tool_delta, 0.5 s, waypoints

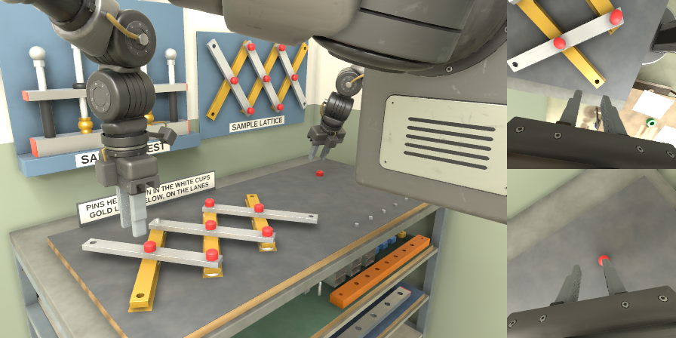R 220 336 1226, -19 88 44, 92 0 39, 36. L -193 271 557, 0 100 0, 67 0 -74, 32. Camera 433, 0 30 95, 100 -1 0

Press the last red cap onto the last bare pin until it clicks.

R506523509500502500500 L500500500500500500500
